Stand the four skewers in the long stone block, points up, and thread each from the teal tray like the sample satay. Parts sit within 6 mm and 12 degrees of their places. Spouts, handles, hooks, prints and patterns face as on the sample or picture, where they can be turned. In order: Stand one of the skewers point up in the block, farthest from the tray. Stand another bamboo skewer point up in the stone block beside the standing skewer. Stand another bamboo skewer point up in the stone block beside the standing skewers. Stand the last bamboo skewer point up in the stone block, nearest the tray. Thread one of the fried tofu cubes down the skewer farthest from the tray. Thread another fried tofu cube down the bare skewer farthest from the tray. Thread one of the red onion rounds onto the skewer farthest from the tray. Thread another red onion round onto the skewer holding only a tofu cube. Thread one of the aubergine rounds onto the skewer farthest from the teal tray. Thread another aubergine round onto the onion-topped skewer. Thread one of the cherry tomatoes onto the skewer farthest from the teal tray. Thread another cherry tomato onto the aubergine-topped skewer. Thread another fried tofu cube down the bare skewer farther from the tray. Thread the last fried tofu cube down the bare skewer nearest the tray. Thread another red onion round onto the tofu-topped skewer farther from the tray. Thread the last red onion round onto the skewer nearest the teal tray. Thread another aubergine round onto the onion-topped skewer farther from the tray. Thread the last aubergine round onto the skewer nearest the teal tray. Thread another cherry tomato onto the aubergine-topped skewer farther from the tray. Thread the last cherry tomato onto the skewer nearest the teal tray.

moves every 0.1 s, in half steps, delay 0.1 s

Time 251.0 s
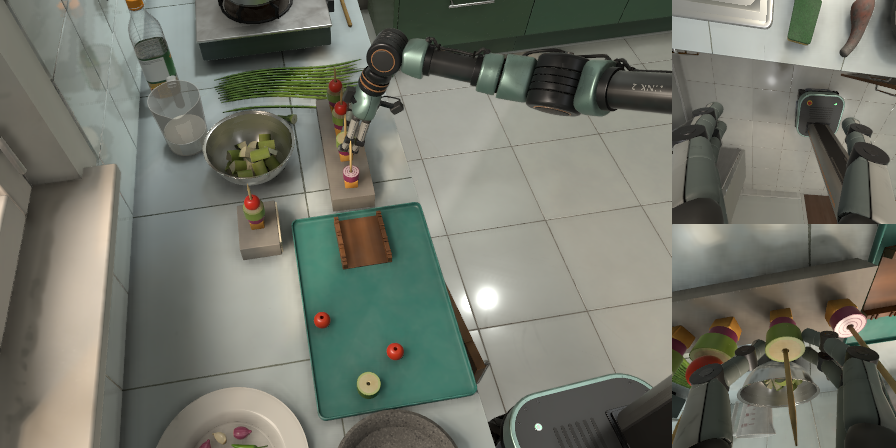C556 R500728462465594494504495400039t500472645i512528646m488528647e593667434 L589685216500600500478500598126t500575645i512426647m488426647e651577205

R515482500i500504500
R529470503m500503500
R552472504
R566484496499498502500
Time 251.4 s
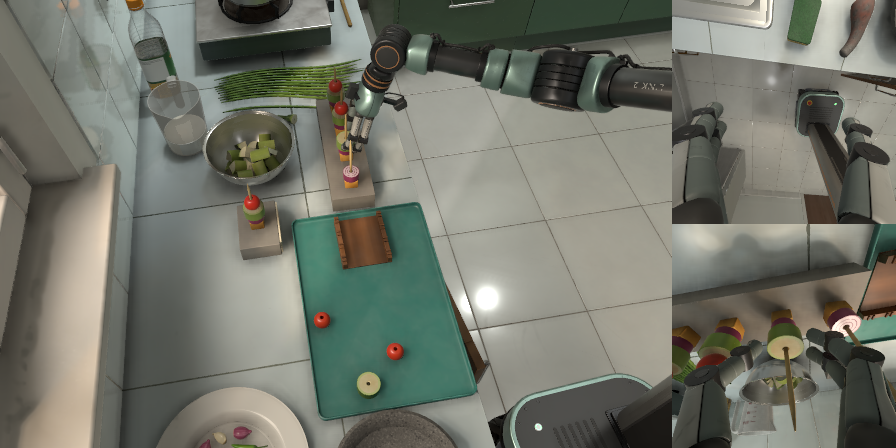C556 R502725463465594494504495400049t500467645i512532646m488533647e597667438 L589685216500600500478500598126t500575645i512426647m488426647e651577205

R555494466499494502500
R533500434498490499500
R512504410498486499500
R499506394500484500500
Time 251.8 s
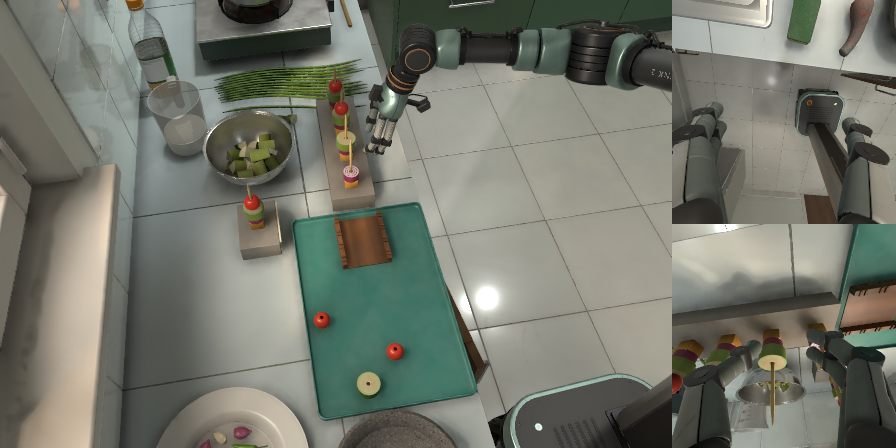C556 R514724453465593493509495401049t500466645i512532646m488533647e613664448 L590685216500600500478500598126t500575645i512426647m488426647e651577205

R496506391500484500500
R496506391497486501500
R498506392497486501500
R498504392500484500500
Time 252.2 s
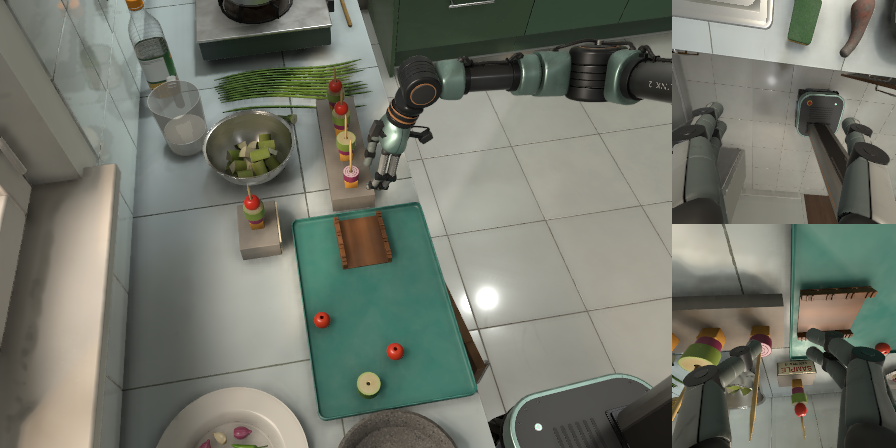C556 R512726432466593489519495402049t500466645i512532646m488533647e612671443 L589685216500600500478500598126t500575645i512426647m488426647e651577205

R496506391500484500500
R496506391499484502500
R495506388499484502500
R496506393500486500500
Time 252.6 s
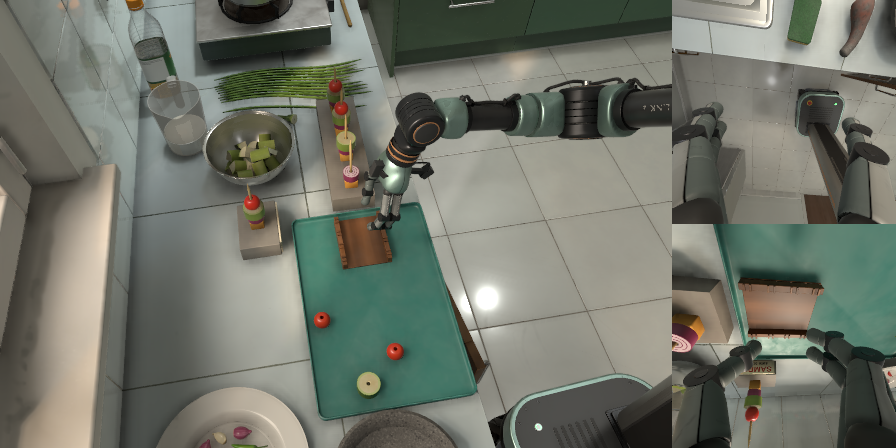C556 R511727405467593484532495405049t500466645i512533646m488533647e607687426 L589685216500600500478500598126t500575645i512426647m488426647e651577205

R496508391500484500500
R496506391500484500500
R496506391499486502500
R496508391497486501500
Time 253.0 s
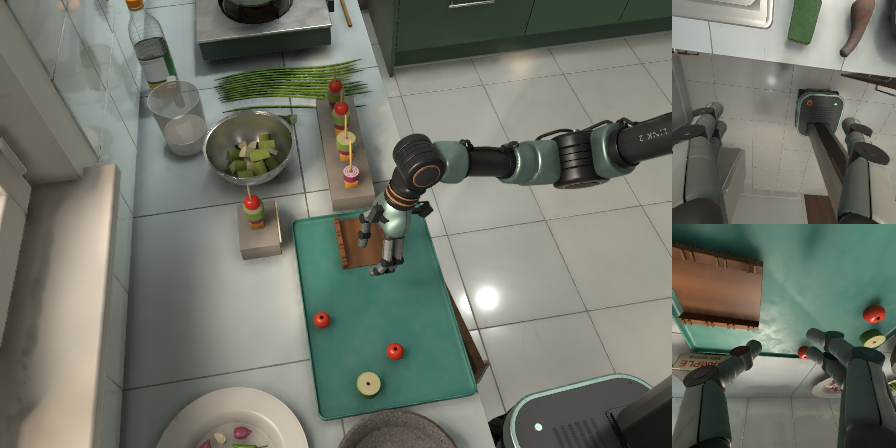C556 R510729384469593481541495409049t500466645i512533646m488533647e604694410 L589685216500600500478500598126t500575645i512426647m488426647e651577205

R496508391498484499500
R496506393500484500500
R497506389500484500500
R498508393499484502500
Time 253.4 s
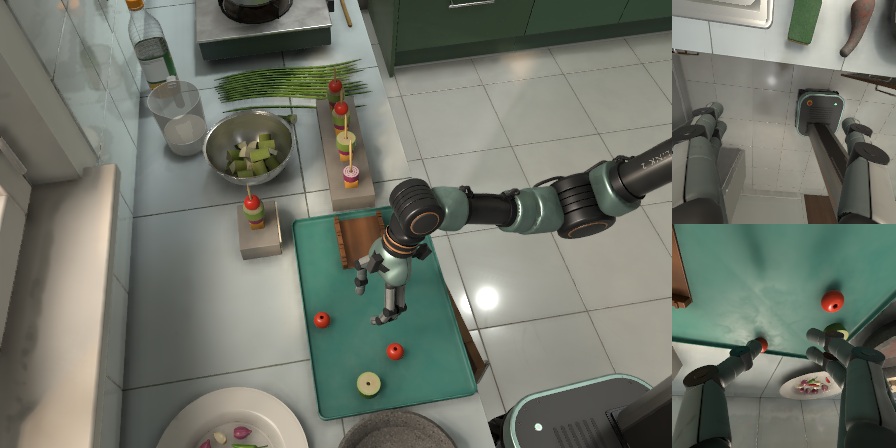C556 R509731356472593476553495415049t500466645i512533646m488533647e600699383 L589685216500600500478500598126t500575645i512426647m488426647e651577205

R497512395499486502500
R496520402500486500500
R497528426500490500500
R499536459499494502500
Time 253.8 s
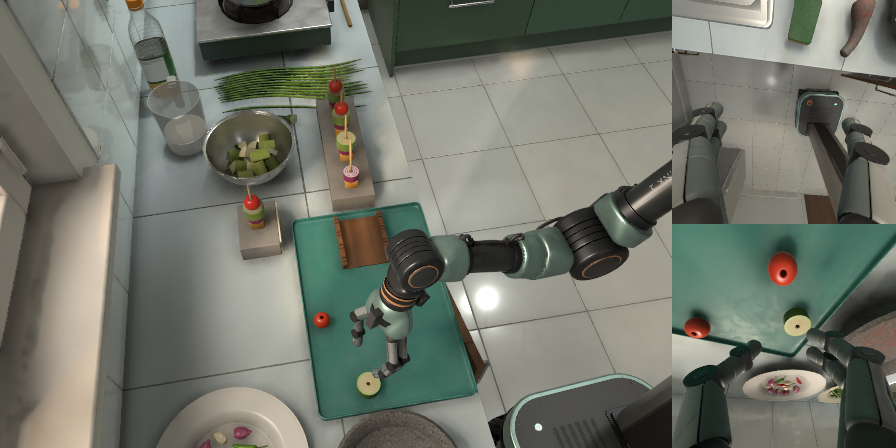C556 R508734336474593474561495421049t500466645i512533646m488533647e599697370 L589685216500600500478500598126t500575645i512426647m488426647e651577205

R502524486
R503510499
hold
hold
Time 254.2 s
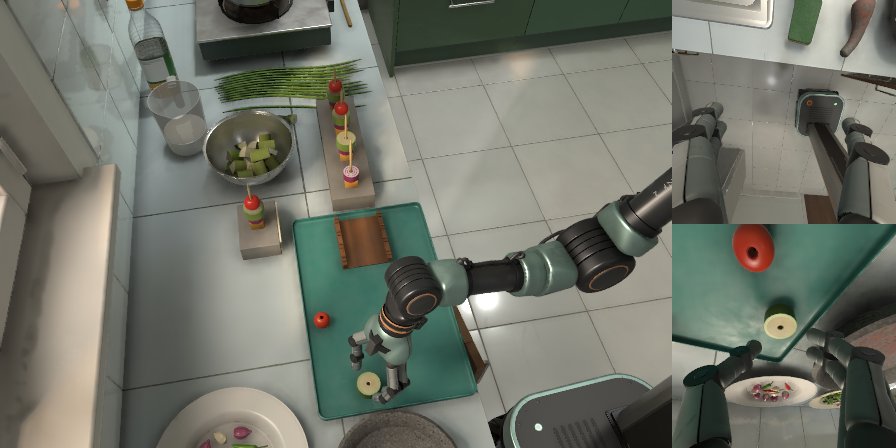C556 R508740330474593473563495423049t500466645i512533646m488533647e600697366 L589685216500600500478500598126t500575645i512426647m488426647e651577205

hold
hold
R500498504
hold
R500498504
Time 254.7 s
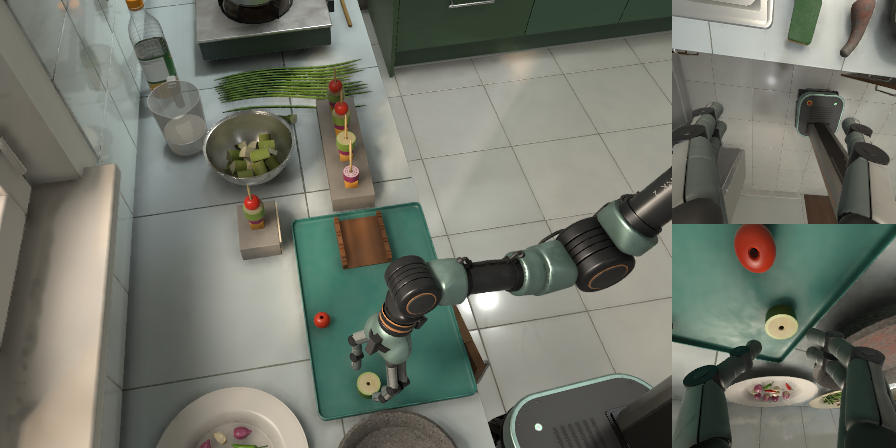C556 R508740331474593473563495423049t500466645i512533646m488533647e599697366 L589685216500600500478500598126t500575645i512426647m488426647e651577205

hold
hold
hold
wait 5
R502514501
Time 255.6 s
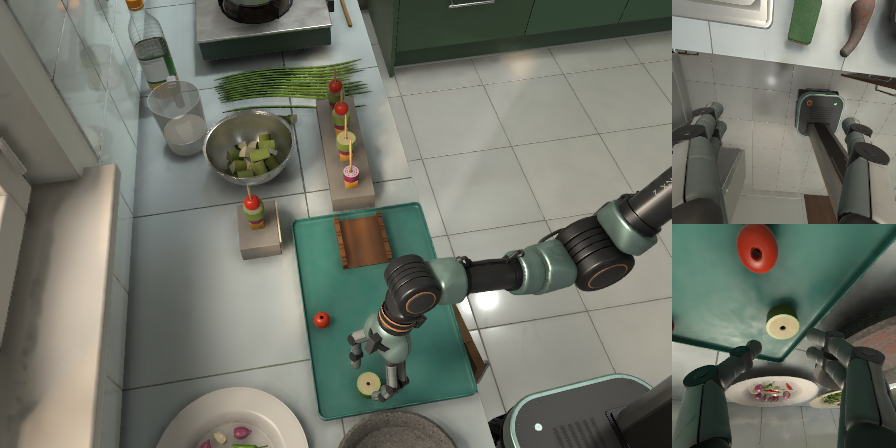C556 R507740331474593473563495423049t500466645i512533646m488533647e599697366 L589685216500600500478500598126t500575645i512426647m488426647e651577205

R502530501
R503538503499500497500
R503534503
R501520503
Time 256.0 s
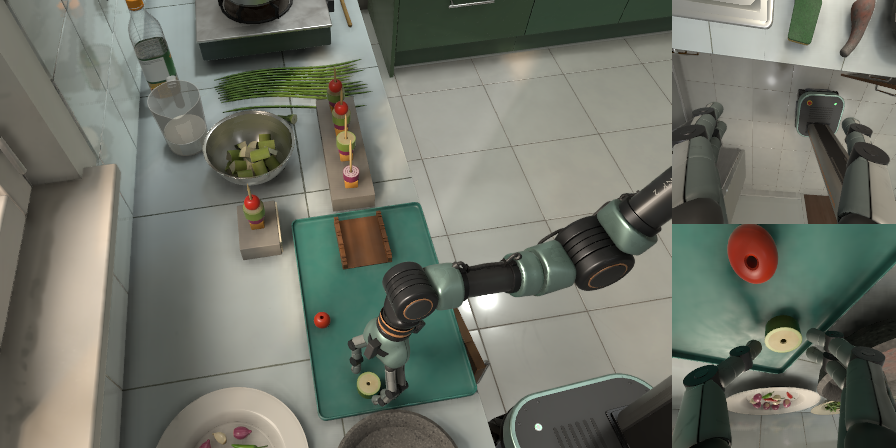C556 R508746331475593473563494422049t500466645i512533646m488533647e599697367 L589685216500600500478500598126t500575645i512426647m488426647e651577205

hold
hold
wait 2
Rt500504500i500496500m500496500
R502498501501500503500t500505500m500495500
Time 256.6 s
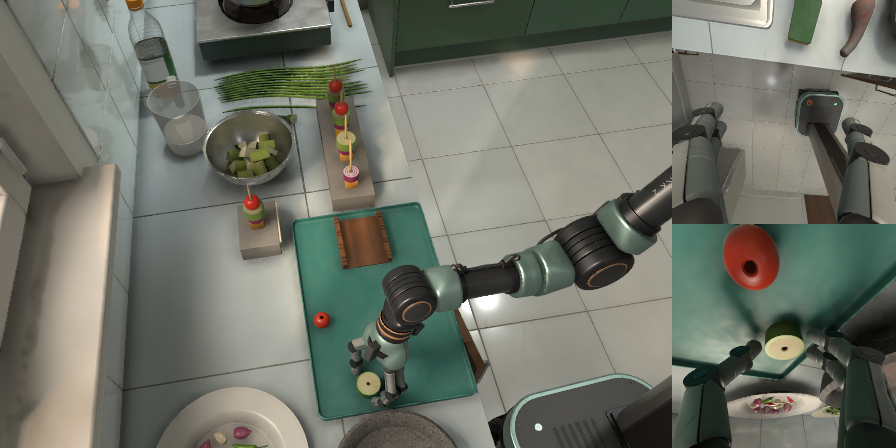C556 R508748331475593472563494423048t500467645i512532646m488532647e599697367 L589685216500600500478500598126t500575645i512426647m488426647e651577205

Ri500495500m500495500
Rt500505500i500495500m500495500
Rt500505500i500496500m500495500
R501496503t500505500i500496500m500495500
R500476504t500501500i500499500m500499500
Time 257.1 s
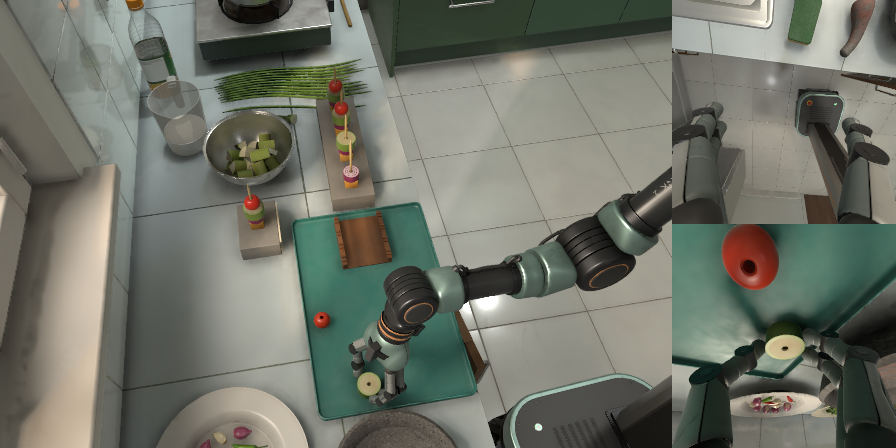C556 R508748331474593473563495422038t500472646i512527646m488527647e600697367 L589685216500600500478500598126t500575645i512426647m488426647e651577205

R501452509t500504499i500497499m500497499
R501438530t500507498i500495499m500495499
R500434558500502500500t500509497i500493498m500494498
R499438584498506499500
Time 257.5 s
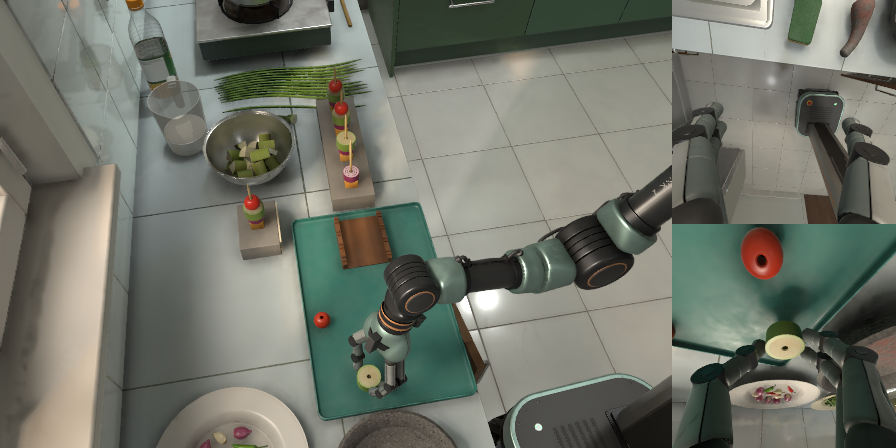C556 R507738335473593473563495422036t500473645i512527646m488526647e599697371 L589685216500600500478500598126t500575645i512426647m488426647e651577205

R499450594499506497500t500509497i500492498m500493498
R496452602501506498500t500509498
R495454599500506500500
R497452600500506500500
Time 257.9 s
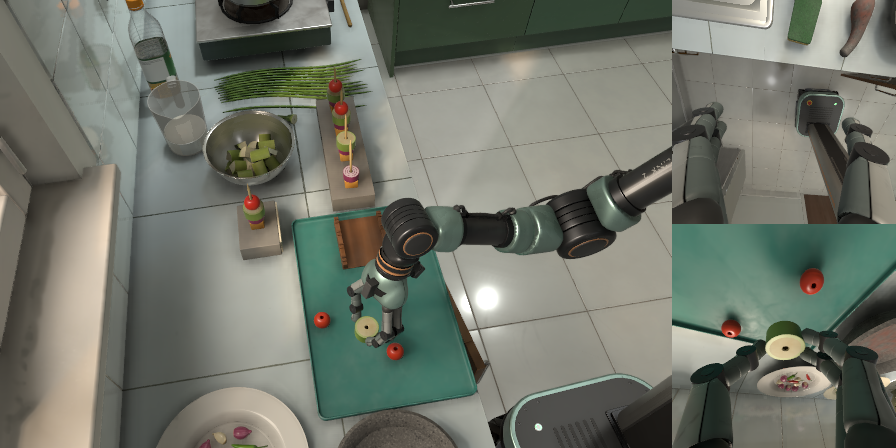C556 R506726356473593474559495419035t500474645i512526646m488525646e596696388 L589685216500600500478500598126t500575645i512426647m488426647e651577205

R498454596500506500500
R497454598500504500500
R497452598500504500500
R497452598500506500500
